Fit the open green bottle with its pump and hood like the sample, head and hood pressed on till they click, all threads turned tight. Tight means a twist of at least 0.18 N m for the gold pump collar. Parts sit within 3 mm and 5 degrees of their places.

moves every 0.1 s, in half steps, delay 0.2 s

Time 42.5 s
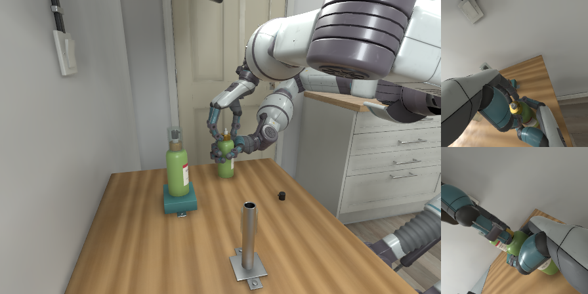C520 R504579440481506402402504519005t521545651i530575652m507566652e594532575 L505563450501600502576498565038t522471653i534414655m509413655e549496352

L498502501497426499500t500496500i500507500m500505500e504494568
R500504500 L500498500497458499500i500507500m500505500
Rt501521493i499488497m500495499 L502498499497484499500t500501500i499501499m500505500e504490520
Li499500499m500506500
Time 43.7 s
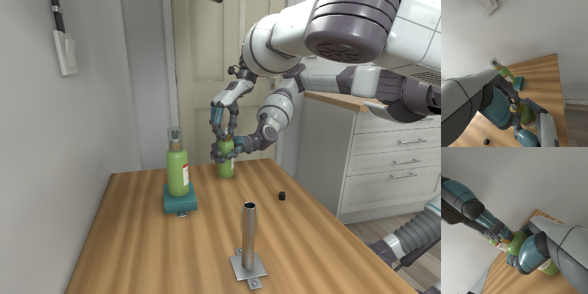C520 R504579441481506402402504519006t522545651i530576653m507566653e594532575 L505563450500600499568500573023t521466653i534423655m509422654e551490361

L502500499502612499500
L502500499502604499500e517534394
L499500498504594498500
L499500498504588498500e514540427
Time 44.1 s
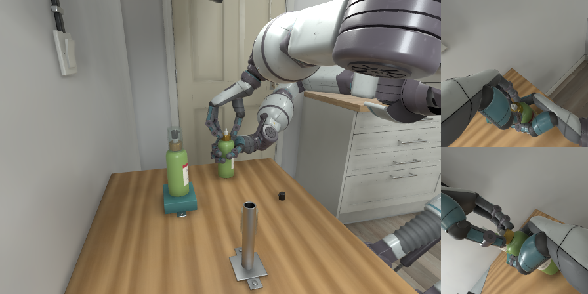C520 R504579440481506402402504519006t521545651i530576653m507566653e594532575 L505563450500600498599500488022t523465653i535423655m508423654e553495336

L499500498504580498500
L500500500504576498500
L500502500502574499500t498483496i497514496m500505498
L500502500502574499500
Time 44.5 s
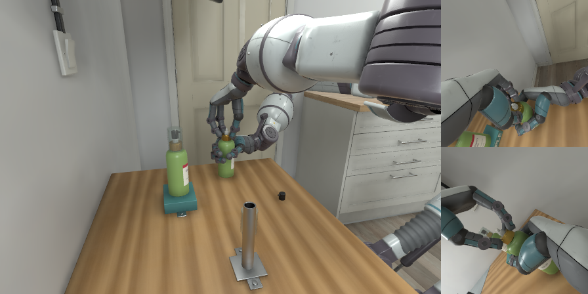C520 R504579440481506402402504519004t521545651i530575652m507565652e594531575 L505563450500600499573499432021t524465653i535422655m508425654e555502322

L500502500501572497500t494483495m501504498e490560503
L499502498501572497500
L500502500501570497500e483554532
L501502502501568497500
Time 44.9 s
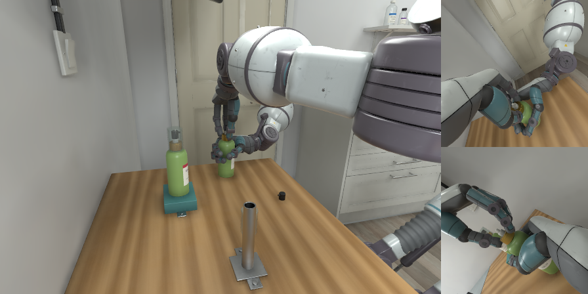C520 R505579440480506402402504520004t521545651i530574652m507565652e594531575 L505563450499600500528500404021t524464653i534420656m508426653e554514319

L503504501498550496500t501485496i498518494m500501500
L504504500498524496500
Lt503485496i498516495m500499501
hold
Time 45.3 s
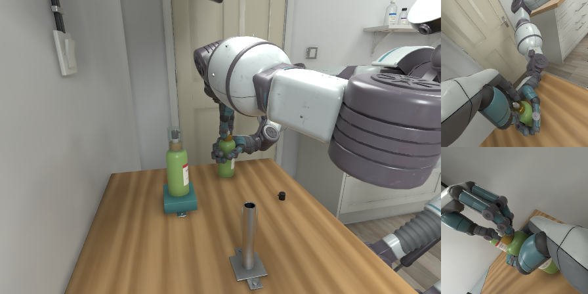C520 R505579440480506402402504520004t521545651i530574652m507564652e594531575 L505563450499600501489501401019t519463652i534420656m509428652e551524326

hold
Lt506485496i498517495
Lt506486497i498516495
Rt503521492i500491497m500496497 Lt503493499i499508498
L502500499t499500500i499500500
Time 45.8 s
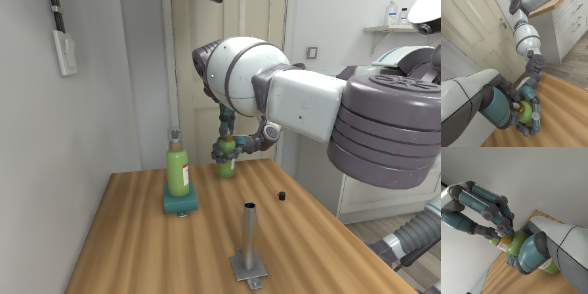C520 R505579440480506402402503520004t520545651i530574652m507564652e594531575 L505563450500600501487501401019t517463652i535420656m509427653e551524327

Li500499500
Lt500501500m500499500
Li500500499m500499500
Lt501502500i499499500m500498500
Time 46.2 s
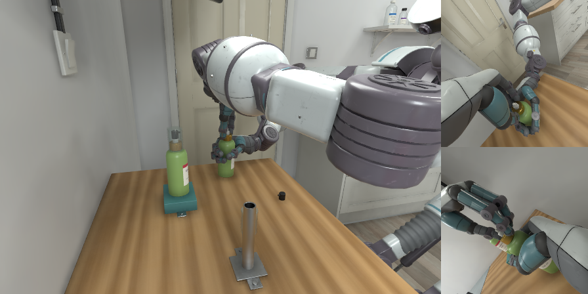C520 R505579440480506402402503520002t521546650i530574652m507564651e594531575 L505562450500600501487501401022t516464653i534418656m509426653e550524327

Lt502506500i499495500m500493500
Lt503508500i499492499m501488500
L502484499t503505500i500495498m501487500
L502458499t503501501i500499499m500492501e501468502
Rt502519494i499490498m500497500 L508438494i500502500m500499501
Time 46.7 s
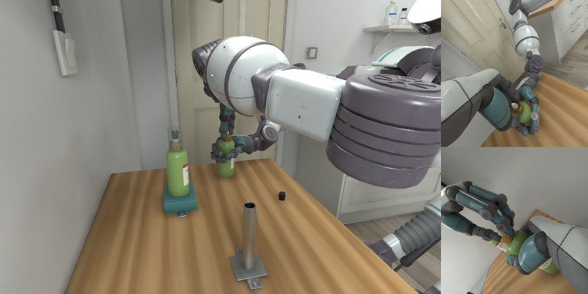C520 R504579440481506402402504519002t522547650i530574652m507564651e594531575 L505562450500600500486500401034t518470653i534413656m509418654e550524327

L518432482500502500500
L532456463500504500500t501499500m500503500
Ri500488496m500496498 L550488444502506499500i500501500e522502439
L563524431502508499500e531522421
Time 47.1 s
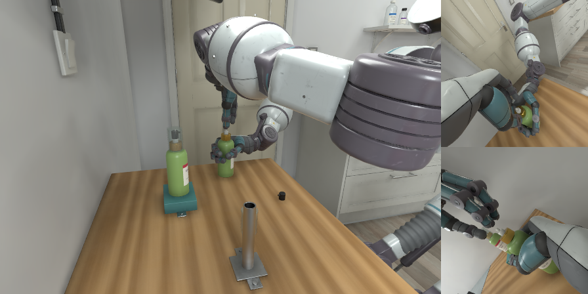C520 R504579441481505402402504519003t522547650i529575652m507565652e594531575 L507551448500600500486500401038t520471653i534413655m509412654e551518326

L568550424502510499500e538538412
L568568424504510498500e545550409
L567578426503510496500e548556414
L567582429503510496500e549558422
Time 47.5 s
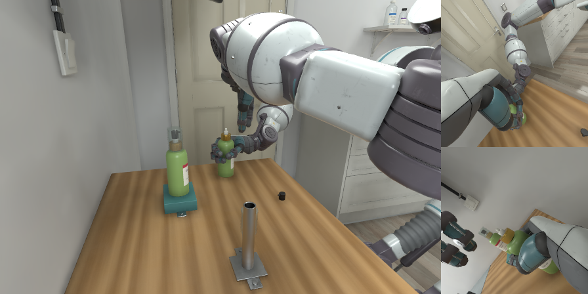C520 R504579440481505402402504519002t522547650i530574651m506564652e594531575 L520554435499600501480501402036t521470653i534414655m509414654e558521310

L564588433503510496500e550558431
L560590437501510497500e552556435
L554588440501508497500e553552441
L543576453501506497500e546542453
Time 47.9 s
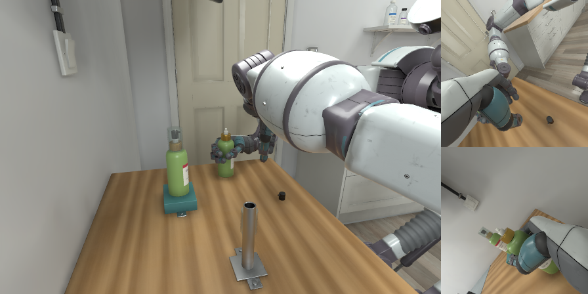C520 R504579440481506402402504519002t522547650i530574651m506564652e594532575 L534571419500600504473504404036t521470653i534414655m509414654e568533292

L531558468501504497500
L516536483
L506516495
L500504500
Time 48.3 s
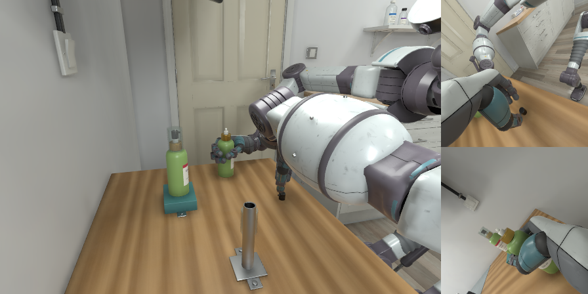C520 R504579440481506402402504519002t522547650i530574651m506564652e594532575 L544587409501600505469506405036t521470653i534414655m509414654e578543282

hold
hold
L498502501i500501500
L498512505t500496500i500505500m500504500
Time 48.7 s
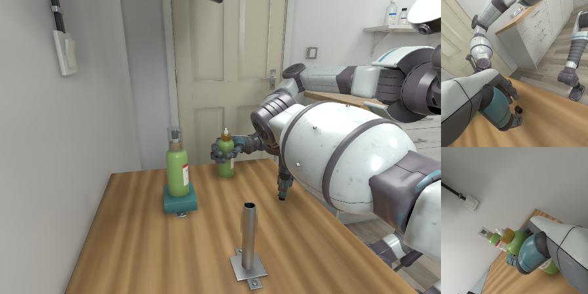C520 R504579440481505402402504519002t522547650i530574651m506564652e594532575 L545589408502600505469505405036t521470653i534414655m509414654e579544281

L497524508t500495500i500506500m500505500
L497530508t500495500i500506500m500505500
L498526505t500495500i500506500m500505500
L499514503t500496500i500506500m500505500
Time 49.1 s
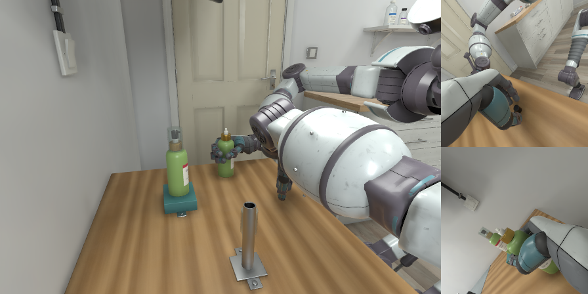C520 R504579440481505402402504519002t522547650i530574651m506564652e594532575 L544591409502600505469505405030t521467653i534418655m509417654e579545282

L500504500t500496500i500506500m500505500
Lt500495500i500506500m500505500
Lt500495500i500506500m500505500
Lt500495500i500507500m500505500
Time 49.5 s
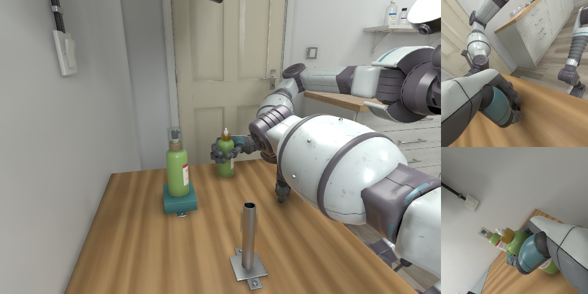C520 R504579440481505402402504519002t522547650i530574651m506564652e594532575 L544595410502600505469505405016t521461653i534426655m509424654e578547282

Lt500500499i500502499m500505500
Lt500498500i500503499m500501500
Lt501491497i499505498m500502498
Lt502485496i499507498m499503498
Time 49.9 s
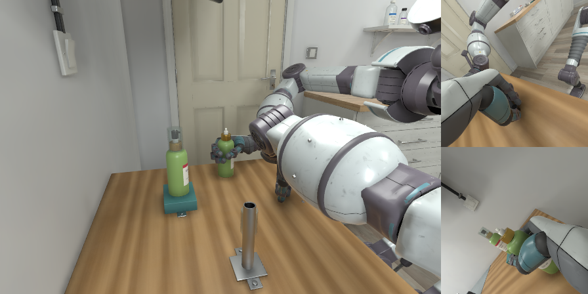C520 R504579440481505402402504519002t522547650i530574651m506564652e594532575 L544595410502600505469505405010t521460654i534430655m509429655e578547282

Rt501519493i500490498 Lt502487496m499504498
Li498507498
hold
Li498508497m500504498
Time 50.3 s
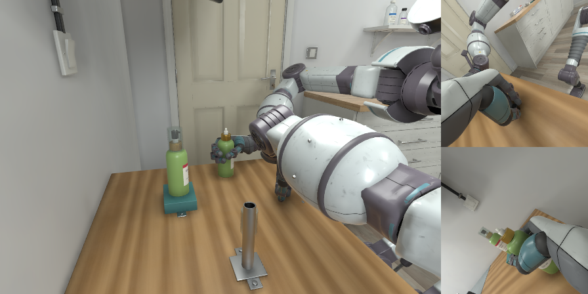C520 R504579440481505402402504519002t522547650i530575652m506564652e594532575 L544595410502600505469505405007t521457653i535430655m508429654e578547282

hold
L498498501
L496482505500492500500e498482496
L490464512500480500500
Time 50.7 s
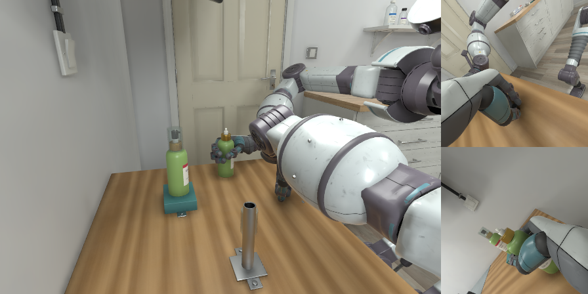C520 R504579440481505402402504519002t522547650i530575652m506564652e594532575 L544595410502600505469505405007t521457653i535431655m508429654e578547282

L483452520500462500500
L475450526500448500500
L473452530501438502500t502489497e498448496
L473454530501434502500t502487496i497509497m500505498e496444497
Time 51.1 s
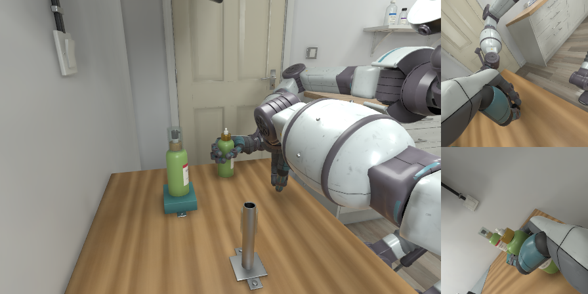C520 R504579440481505402402504519002t522547650i530575652m506565652e594532575 L542588412501600505484505401007t521457653i535431655m509429654e578542282

L475456529501434502500t502486496m500506498e491448505
L476460528501434502500t502485496
L476462528501432502500
L475464526501430502500i498510496
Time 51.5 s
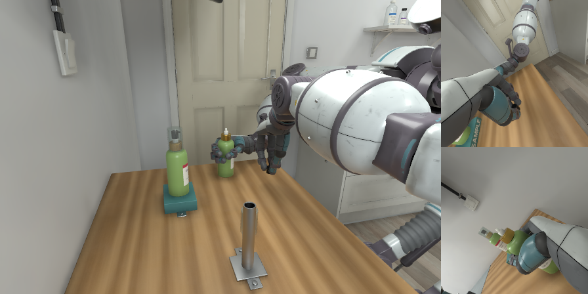C520 R504579440481505402402504519002t522547650i530575652m506565652e594531575 L536577419499600504536504407007t521457653i534431655m509429654e576531282

L475464526501430502500e462468547
L476466528501430502500e456460559
L476466528499430503500
L476466528499430503500
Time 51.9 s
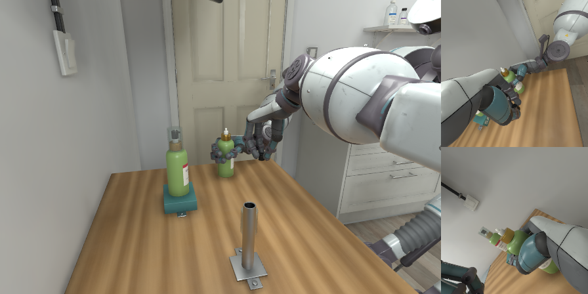C520 R504579440481505402402504519002t522547650i530575652m506565652e594532575 L530569425497600504577504437006t521457653i534431655m509429654e570524290

L475468526498430501500e450458590
L475470526498430501500e453454599
L475468529496430502500e455458607
L476468531496430502500e464436612
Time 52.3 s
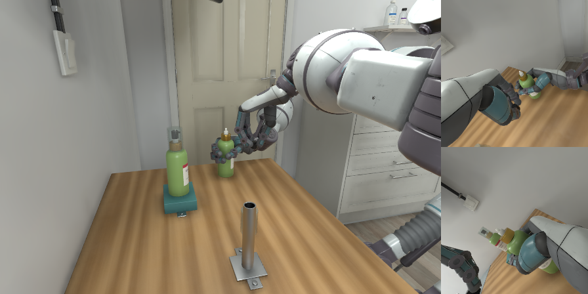C520 R504579440481505402402504519002t522547650i530575652m506565652e594532575 L525562430496600502599504483006t521457653i534431655m509429654e560516306

L476470531498432501500e482398611
L474466532498432501500e499370614
L472466533497432499500e510370619
L469466532497432499500e515392619
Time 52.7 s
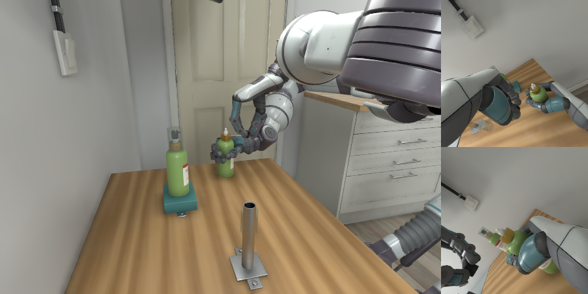C520 R504579440481505402402504519002t522547650i530575652m506565652e594532575 L520556437496600500594504534006t521457653i534431655m509429654e553501328

L465468536498432501500e509434617
L464472539498436501500e500474613
Rt500518494i499488496 L462482540498442501500e495502602
L463494537498450501500e493518590
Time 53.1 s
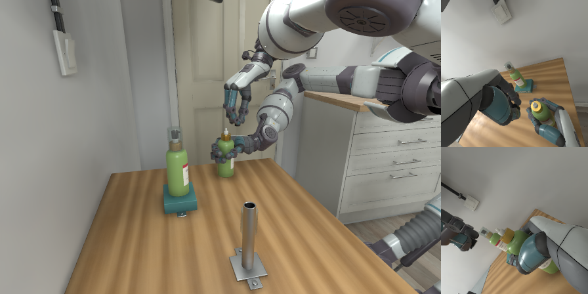C520 R504579440481505402402504519002t522547650i530575652m506565652e594532575 L513549444497600497565504576006t521457653i534431655m509429654e555480353

L475514526500462500500e493522565
L487526514500474500500t504485495m500506497e496516540
L493518504499486503500
L498506501
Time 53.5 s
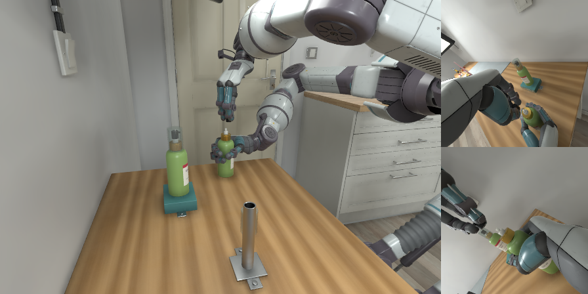C520 R504579441481505402402504519002t522547650i530574651m506564652e594531575 L507549451499600495536505593006t521457653i534431655m509429654e554482371

Lt502488496m500504498
Lt502490497i498508497m500503498
hold
hold
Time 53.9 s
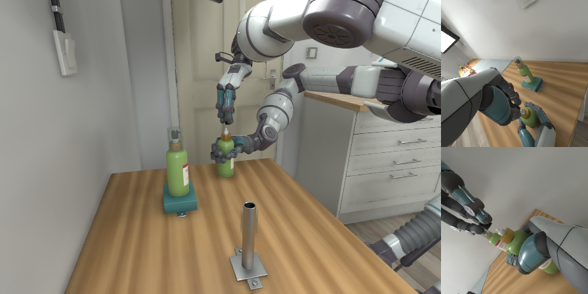C520 R504579440481506402402504519002t521547650i530574651m506565652e594532575 L507551451498600495532506594007t521457653i534431655m509429654e554483374

L494510501
L489520501
L491524500
L496518500
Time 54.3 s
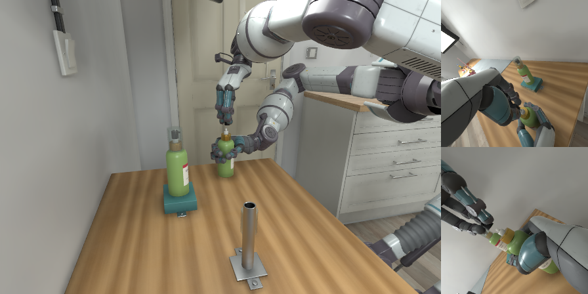C520 R504579440481506402402504519002t521547650i530574651m506565652e594532575 L506552451498600495533506594007t521457653i534431655m509429654e554484374

hold
L500504500t503487497i498509497m499504499
Lt503486496i497509497m499505499
Lt503485495i497510496m499505498
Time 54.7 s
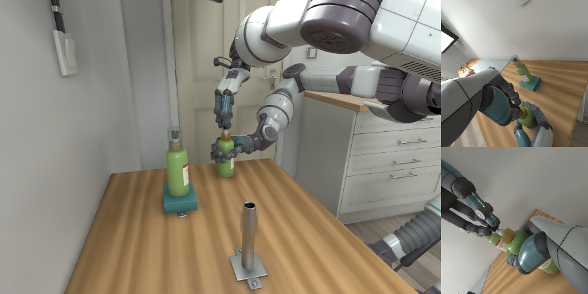C520 R504579440481506402402505519002t521547650i530574651m506565652e594532575 L505554451498600495533506594007t521457653i534431655m509429653e553486375

hold
hold
L500512500t504478493i497514495m500508497
L500520500t504473490i497516493m500510495
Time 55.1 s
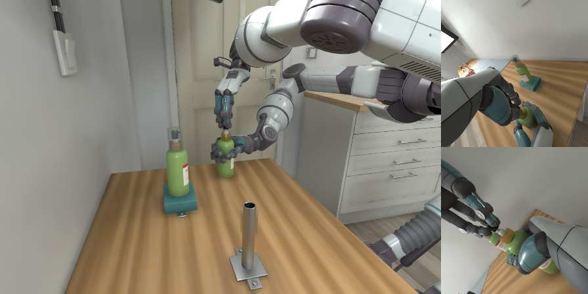C520 R504579440481506402402505519002t521547650i530574651m506564652e594532575 L505555451498600495533506594006t521457653i534431655m508430653e553486374

L500526500
L497532499
L497530499t503473490i496514495m499510496
L497522499
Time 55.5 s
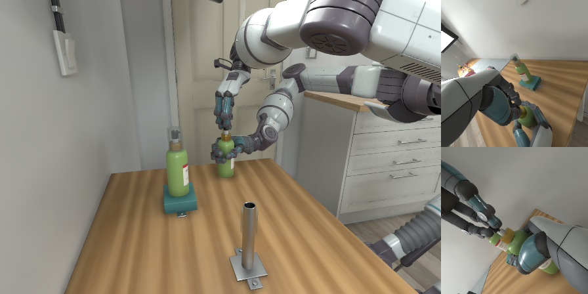C520 R504579440482505402402505519002t521547650i530574651m506565652e594532575 L505556451497600495532506594005t521456653i535432654m509430653e553487374

L499506498e502496499
L499494498e504488500
L497494499
Lt503477492i496513495
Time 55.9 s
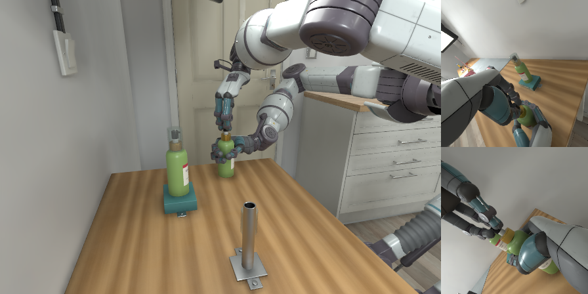C520 R504579440482505402402505519002t522547650i530574651m506564652e594532575 L505557451498600495533506594004t521455653i535432655m508429654e553487375

L500496500t503476491
Lt503475490i495514494m500512494
hold
hold
Lt502487496i498508497m499506497
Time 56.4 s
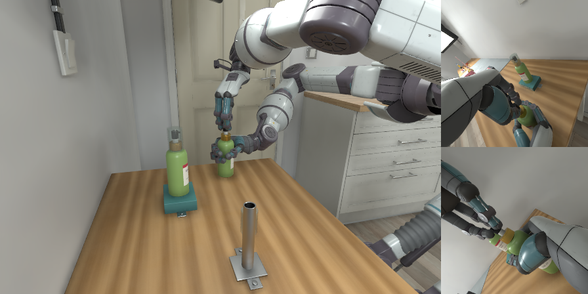C520 R504579440482506402402504519002t521547650i530574651m506564652e594532575 L505556451498600495533506594005t521455653i535432655m509429654e553486375

Lt500499500i501500500m499500500
Lt500501500
Li500499500m500499500
Lt500500499
Lt500500499i499499500m501499500
Lt500504499i500495499m501495499
Lt501509500i500488498m501490499
Lt501512501i499485499m500486500
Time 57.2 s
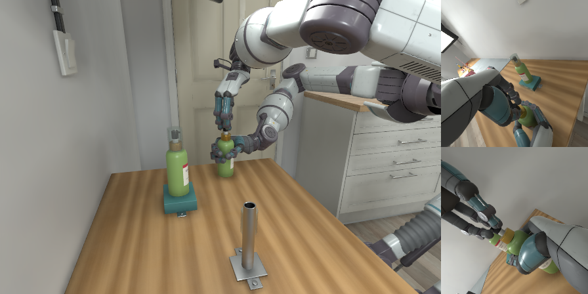C520 R504579441481506402402504519002t521547650i530574651m506564652e594532575 L505556451498600495533506594010t521458653i535429655m508427655e553486375

Lt501511501i499487500m500488501
Lt500510501i499490501m500490501
Lt500510500i499491500m500491500
Lt500508500
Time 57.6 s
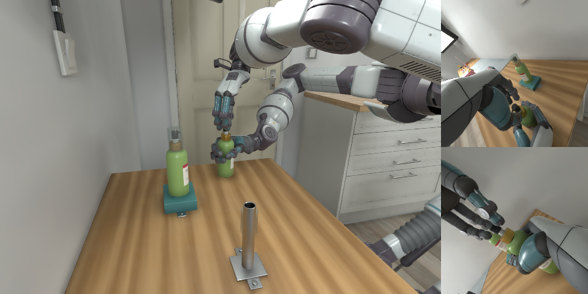C520 R504579441481506402402504519002t521547650i530574651m506564652e594532575 L505556451498600495533506594035t522469653i534414654m509413654e553486375

Lm500497500
Rt502519493i500490498m500496498 Lt500502500
hold
hold
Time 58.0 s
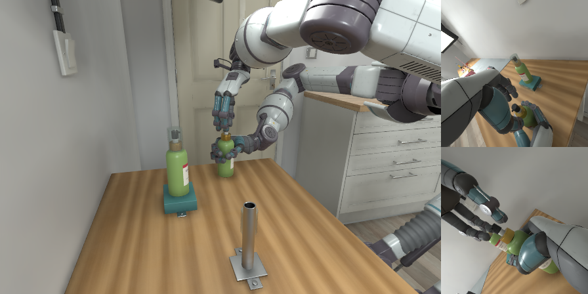C520 R504579441481506402402504519002t521547650i530574651m506564652e594532575 L505556451498600495533506594054t521479653i534405654m509404654e553486375

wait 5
L499488498
L500466496
L503452480502500499500
L506450461e512464458
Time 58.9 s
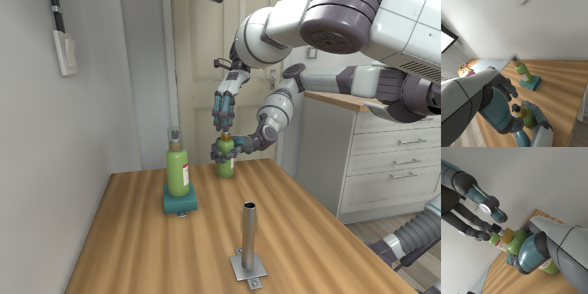C520 R504579440481506402402504519002t522547650i530575652m506564651e594532575 L505556451498600495533506594054t521479653i534405654m509404654e553485374

L510464434e511466435
L514488411e512472415
L516512397501502497500e521464406
Rt501518494i499488496m500497499 L516528392e523470402
